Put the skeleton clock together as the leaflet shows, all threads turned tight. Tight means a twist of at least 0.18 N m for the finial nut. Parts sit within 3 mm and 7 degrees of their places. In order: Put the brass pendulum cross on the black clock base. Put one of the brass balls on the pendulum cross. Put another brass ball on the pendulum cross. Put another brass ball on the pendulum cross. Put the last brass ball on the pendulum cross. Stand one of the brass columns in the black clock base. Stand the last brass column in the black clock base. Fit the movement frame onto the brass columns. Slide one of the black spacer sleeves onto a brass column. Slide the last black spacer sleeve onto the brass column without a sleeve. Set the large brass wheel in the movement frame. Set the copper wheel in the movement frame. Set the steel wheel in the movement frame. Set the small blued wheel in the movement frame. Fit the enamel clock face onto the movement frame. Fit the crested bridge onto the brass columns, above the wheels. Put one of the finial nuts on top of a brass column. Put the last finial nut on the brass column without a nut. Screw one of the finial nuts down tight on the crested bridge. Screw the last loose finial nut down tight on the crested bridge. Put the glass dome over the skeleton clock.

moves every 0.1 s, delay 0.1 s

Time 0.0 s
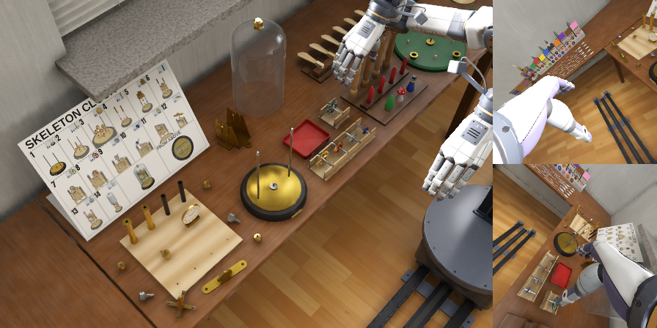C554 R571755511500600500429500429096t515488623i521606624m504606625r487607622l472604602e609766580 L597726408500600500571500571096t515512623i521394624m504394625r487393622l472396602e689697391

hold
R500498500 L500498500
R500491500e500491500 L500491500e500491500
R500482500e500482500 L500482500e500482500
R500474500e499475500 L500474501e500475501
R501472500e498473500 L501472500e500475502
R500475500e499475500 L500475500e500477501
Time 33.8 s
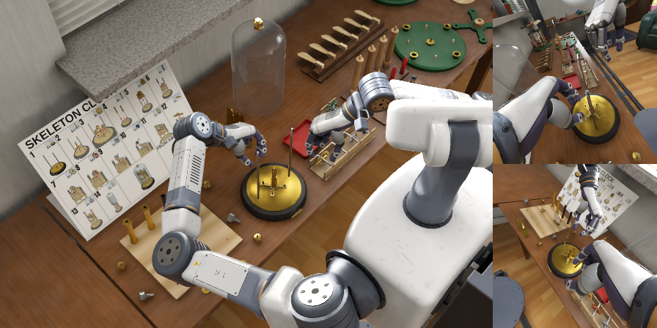C554 R542778455498596474403505525022t515521625i515573626m506544574r490540566l478539559e644760474 L498785462534593484438509422023t515472624i524434625m507434625r490460566l478461560e463752373

R463529467496490502500 L465492456501494508500l501500500
R463529467495490502500 L467494456501494508500
R463529468495490502500 L468494457501494508500
R463530468495490502500 L469495459501495508500
R463529468495490502500 L472495464501496507500e489489459
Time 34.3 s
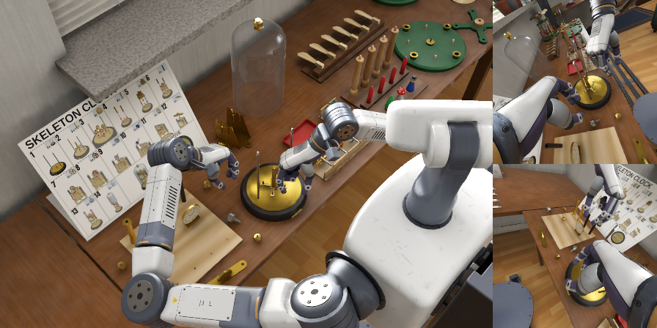C554 R523792439501594466400503507022t515521625i515573626m506544574r490540566l478539559e625776469 L481782441523597489445503416023t515472624i524434625m507434625r490460566l479461560e451749350

R463530469495490502500 L477496469500496505500
R462530474496491502500 L484497478500497504500
R462531480497493502500 L489498485500498503500
R469531490498496502500 L494499492
R478530499 L496499496
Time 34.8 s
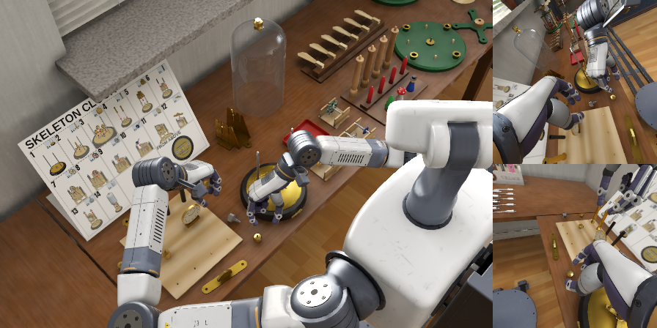C554 R505807426504591460400501492022t515521625i515573626m506544574r490540566l478539559e607785461 L471780429515598491450500414023t515472624i524434625m507434625r490460566l479461560e448745334

R489524503
R496517502
R500510500 L500500500
R500506500
hold
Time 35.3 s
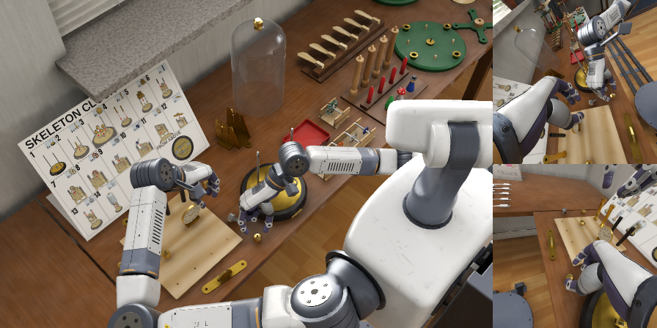C554 R501817426503591459400500491022t515521625i515573626m506544574r490540566l478539559e604787458 L470780429515598491449500414023t515472624i524434625m507434625r490460566l479461560e448745333

hold
hold
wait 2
R502509500
R503517500
R504522499500500499500
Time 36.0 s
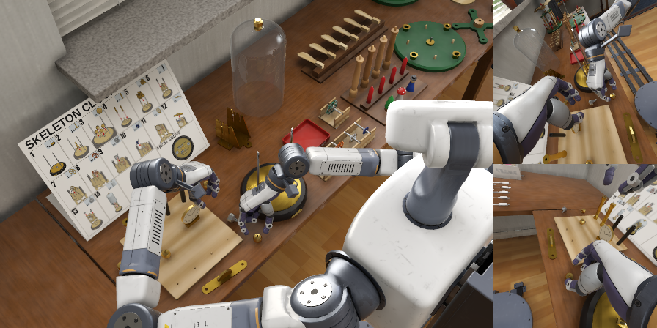C554 R501819426503591459400500492022t515521625i515573626m506544574r490540566l478539559e604787457 L470780428515598491449500414023t515472624i524434625m507434625r490460566l479461560e448745333

R502519500
R500515500
R500512500
hold
hold
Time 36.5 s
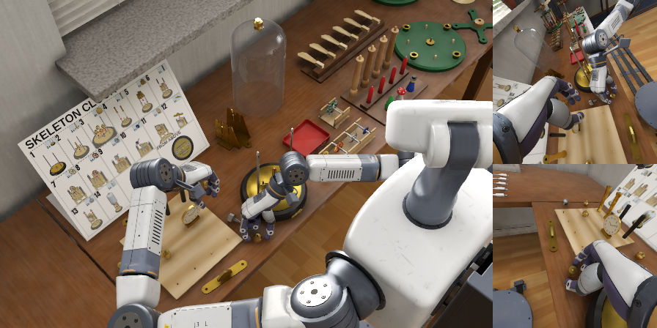C554 R502827426504591459400501491022t515521625i515573626m506544574r490540566l478539559e605789455 L470780429515598491449500414023t515472624i524434625m507434625r490460566l479461560e448745333

hold
Rt500506500i500494500
hold
Rt500505500i500494500
Rt500505500i500494500
Rt500504500
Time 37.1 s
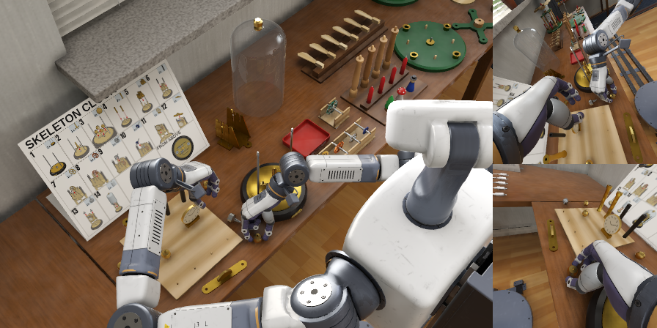C554 R502827426504591459400500492013t515527625i515567626m506543574r490540566l478539559e606789455 L470780429515598491449500414023t515472624i524434625m507434625r490460566l479461560e448745333

Rt500504499i501495499r500500499
Rt500508497i501492497m500500497r500500497l501501498
Rt500510497i501490497
R500498500t501511497i501490497m500500497r500500497l501501497
R500493500m500500497r500500497
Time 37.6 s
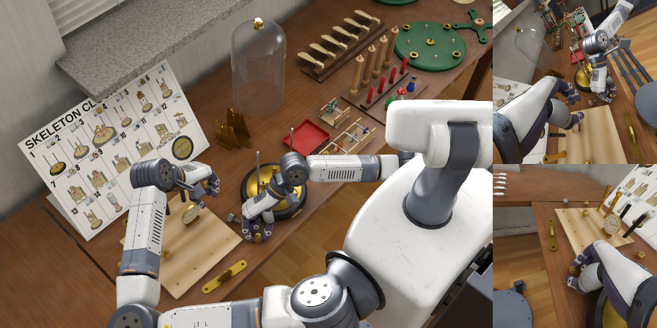C554 R502827426504591459400500492010t515529624i515564625m506544572r490540564l479540557e606789455 L470780429515598491449500414023t515472624i524434625m507434625r490460566l479461560e448745333

R500488500m500500497r500500497l500500498
R499485500m500500497r500500497l500500498
R500487500
R500491500m500500497r500501497l500501498
R500496500
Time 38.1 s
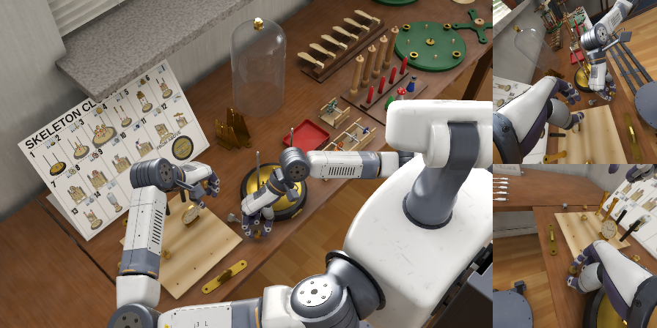C554 R502822426504591459400500492010t515529624i515564625m506544568r490540560l479540554e605788456 L470780429515598491449500414023t515472624i524434625m507434625r490460566l479461560e448745333

Rt502510498m500500497r500501498l500501498
R500499500
Rm500501498r499501498l500501498
hold
hold
R505488498
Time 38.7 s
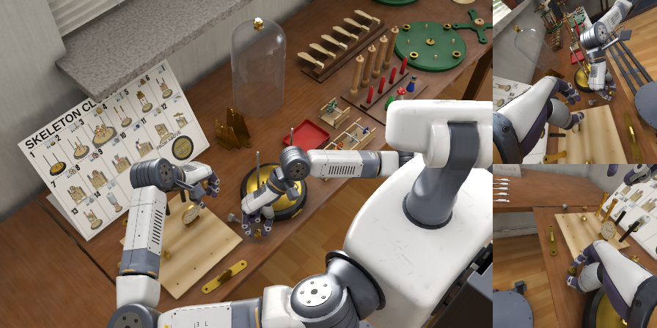C554 R502821426504591459400500492010t515529624i515564625m506545563r490542556l478542551e605788457 L470780429515598491449500414023t515472624i524434625m507434625r490460566l479461560e448745333

R511475497
R517461497501499500500
R521456497500498500500
R522451497500496500500
R523449497500495500500
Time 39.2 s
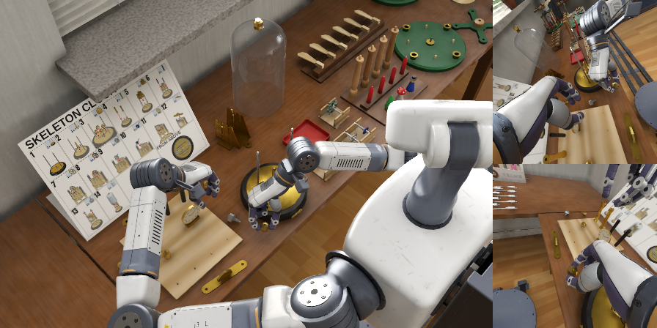C554 R507808425504592460400500491010t515529624i515564625m506545563r490542556l478542551e608785460 L470780429515598491449500414023t515472624i524434625m507434625r490460566l479461560e448745333

R523449497500495499500
R523448498499496499500
R521450503499495499500e496485517
R518452511500495500500
R508465528500495500500
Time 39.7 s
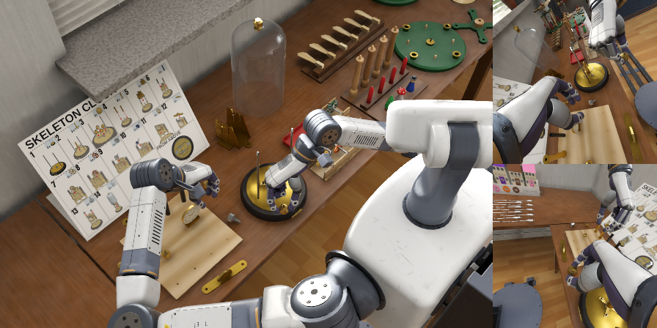C554 R519783424507591460401500483010t516529624i515564625m506545563r490542556l478542551e609778469 L470780428515598491449500414023t515472624i524434625m507434625r490460566l479461560e448745333

R497477544500495499500
R490487554499495499500
R488490557499495500500
R489491556499496500500
R489491555500496500500
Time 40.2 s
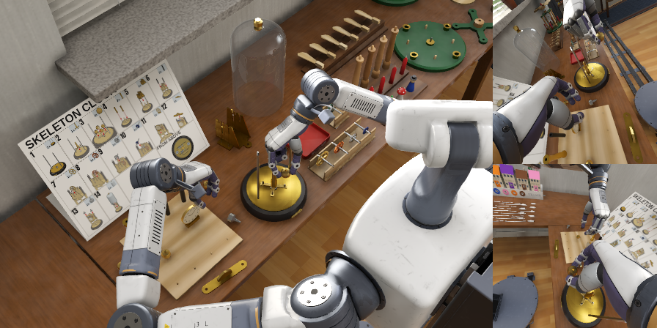C554 R519772444511591461403501475010t516529624i515564625m506545563r490542556l478542551e607769477 L470780429515598491449500414023t515472624i524434625m507434625r490460566l479461560e448745333

R489491554501496500500
R489493554501495500500
R489502552500495500500
R490514545500495500500
R494533529500495500500
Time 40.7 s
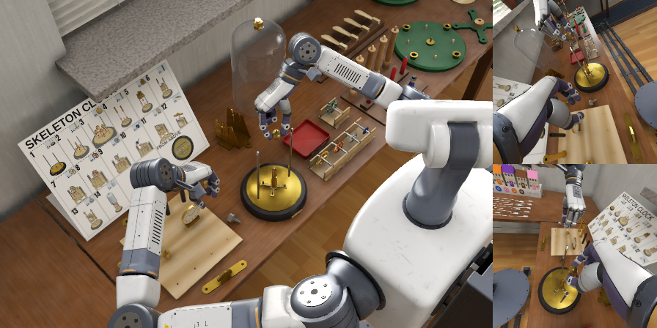C554 R514769471514591461405501468010t516529624i515564625m506545563r490542556l478542551e600761482 L470780429515598491449500414023t515472624i524434625m507434625r490460566l479461560e447745333

R498547512501495500500
R500556501501495499500
R500556499501496500500
R500555497500496500500
R501551494500497500500
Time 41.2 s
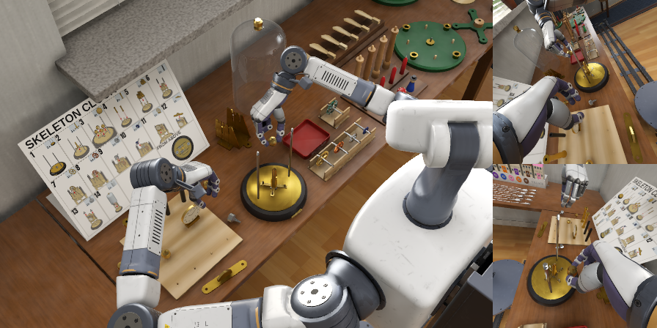C554 R512790478517591463408501460010t516529624i515564625m506545563r490542556l478542551e598765479 L470780429515598491449500414023t515472624i524434625m507434625r490460566l479461560e447745333

R504543486
R505531482501499500500
R505521484
R502515492
R501510497
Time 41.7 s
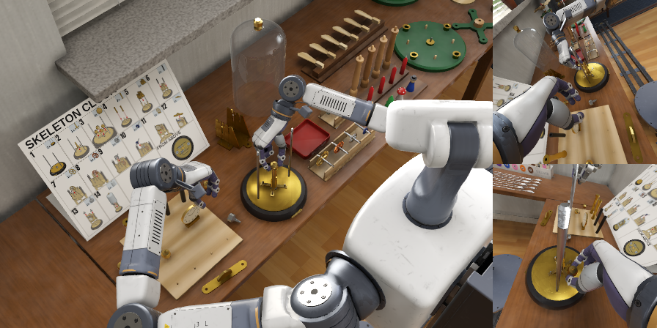C554 R514810473519591464410501457010t516529624i515564625m506545563r490542556l478542551e600773474 L470780429515598491449500414023t515472624i524434625m507434625r490460566l479461560e447745333

R500505500
R500502500
R500501500
hold
hold
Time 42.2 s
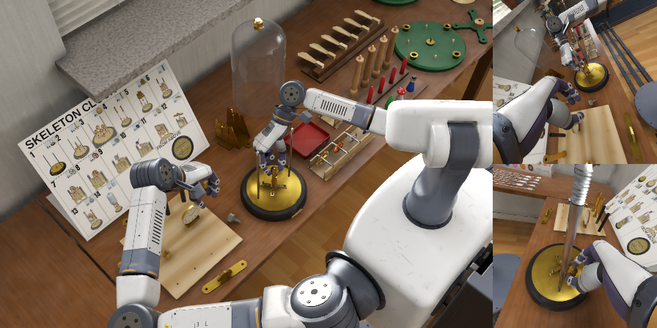C554 R514813472519591464410501457010t516529624i515564625m506545563r490542556l478542551e601774473 L470780428515598491449500414023t515472624i524434625m507434625r490460566l479461560e448745333

hold
R500500500
R501501500
R502502499499500501500
R502503499
R501503500
R500504501
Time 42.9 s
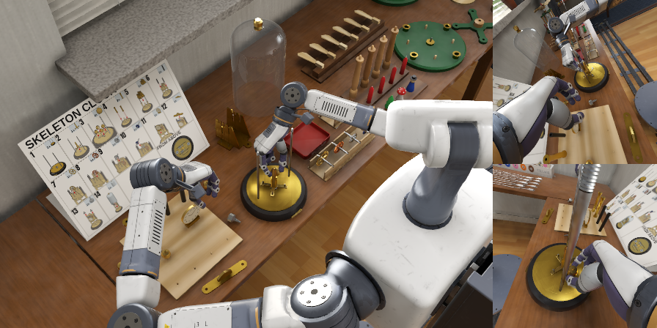C554 R515814472518591463410500457010t516529624i515564625m506545563r490542556l478542551e601774472 L470780429515598491449500414023t515472624i524434625m507434625r490460566l479461560e447745333

R500505500
R500506500
R500505500
R500505500
R500504500
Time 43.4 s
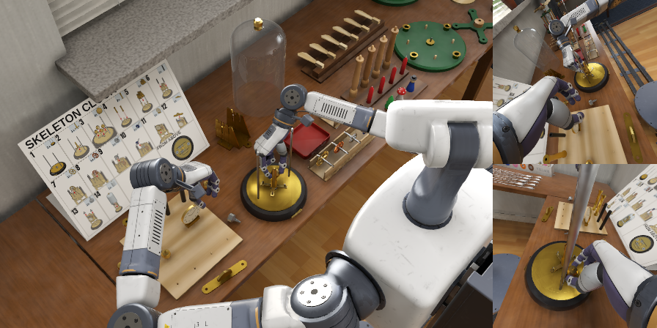C554 R515816472518591463410500457010t516529624i515564625m506545563r490542556l478542551e601775472 L470780429515598491449500414023t515472624i524434625m507434625r490460566l479461560e448745333

hold
hold
hold
Lt500501501i500498501
Lt499509502i498488503m499507496
Lt500523502i496475502m498518478
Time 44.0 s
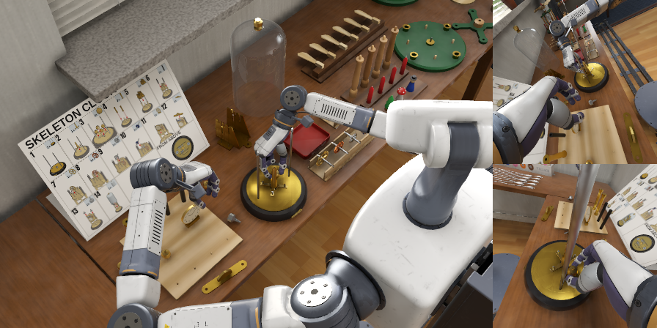C554 R515817472518591463410500457010t516529624i515564625m506545563r490542556l478542551e601775472 L470780429515598491449500414025t515473625i524432626m507435625r490460566l479461560e448745333

Lt500532499i493468498m499520462
Lt500530496i493474495m502513462
Lm501503474
Rt500510497m500500499r500501500 Lm500500488
Lm500500495
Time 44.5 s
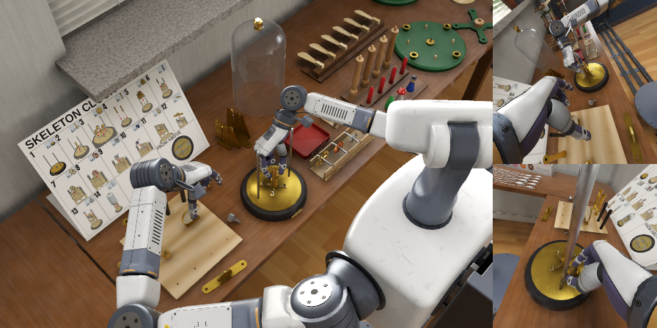C554 R515817472518591463410500457010t516529624i515564625m506545563r490542556l478542551e601775472 L470780429515598491449500414070t514511623i516395624m506456578r490460566l479461560e448745333

Lt501501500m500501498
hold
Lm500500499
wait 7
L499501499t500498501i500502501
Rt500505499i500496499 L495504498500498499500t500482502i500519502
Rt500499500i500501500 L490509495499496498500t500483502
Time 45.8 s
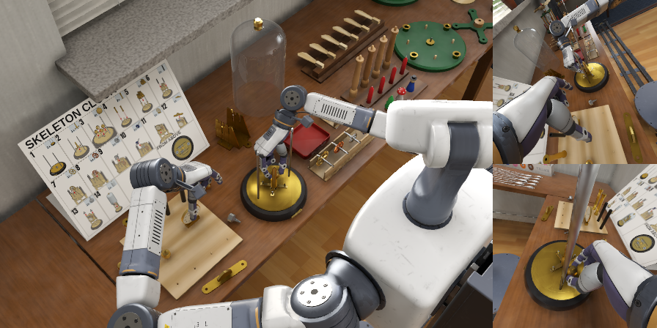C554 R515817472518591463410500457010t515529624i515564625m506545562r490543556l478542551e601775472 L470780428515598491449500414071t515512623i516395624m506456574r490460566l479461560e448745333

Rt500497500i500502500 L486513493499494497500
Rt500496500i500504500 L484514492499494497500t500492499i500511500
L482516492499493496500t500490499i500512500
Rt500497500i500503500m500499503r500499502l500499501 L480518491499492496500t500489500i500512500
R500498500m500499507r500497503l501497503 L479520490499491496500t500488500i500505500
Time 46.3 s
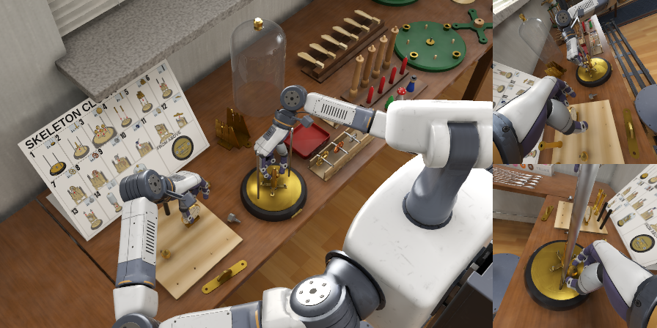C554 R515817472518591463410500457016t515526624i515568625m506545562r490543556l478542551e601775472 L464786425521597491457501410037t515491624i516420626m506456574r490460566l479461560e448746328

R499495500i500501500m500498507r500498506l500499504 L478520489499491496500t500499500i500502500
R499491501m500500506r500499504l500499503 L477520489498491495500t500496499i500507499m500500499r500500499l500500499
R499488503m500500505r500500503l501499506 L477520489498491495500t500501500i500501500m501500500r500499500l500501500
R499482505m500501503r500500502 L477521489498491495500t500494499i500506499m500500499r500500499l500500499
R501477507m500500502r500500502 L477521489499491495500t499497500i499498500m500500501r500500501l500500501
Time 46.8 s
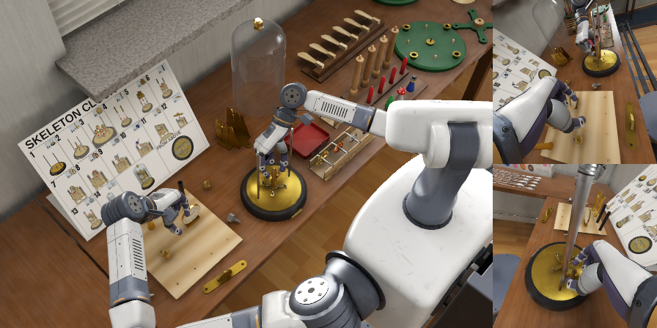C554 R514814472518591463410500457018t515524624i515570625m507543571r490540562l478540556e601774472 L453795420530595492472501404024t515482624i516429625m506457574r490460566l479461559e450749323

R509472513502499501500m500500502r500500502 L478520489499491496500t500496499i500504499m499500500r500500499l500499500e501502495
R519470521504499502500r500500502 L479519489499492496500t500500501i500497501m500500501r500500501l500500501
R530469529506498503500r500500502 L481518490498492496500
R536471533506498503500 L484517492499493496500
R539471535506498503500 L488516495499495498500
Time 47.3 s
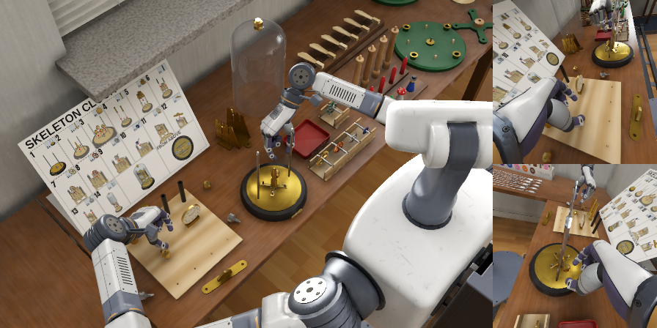C554 R521801480516593468410500456018t515524624i515570625m507543574r490540565l479539559e606769477 L443805415538592495486500401021t515479624i516428626m506457574r490460566l478461560e451751320

R539471535506498504500 L492516497500497499500
R538472534507497504500 L497516499
R537473533507497503500 L499515499
R533476530506498503500 L500510500
R528479525504498502500 L500506500
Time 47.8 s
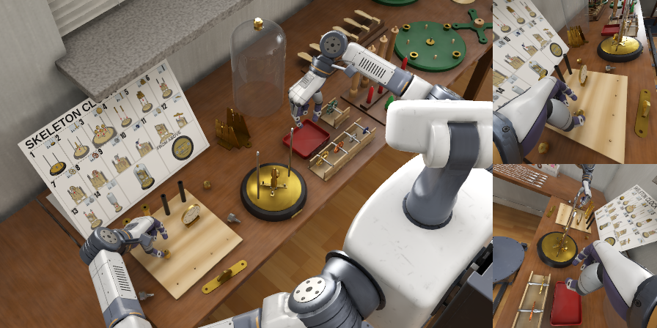C554 R539787497511597479412500452018t515524624i515570625m507543574r490540566l479539559e621760482 L440813414541591497491500400022t515479625i516427626m506457574r490460566l478461560e452754321

R520486517503499502500
R513490511502499501500 L500501500
R507495506
R503497504
hold
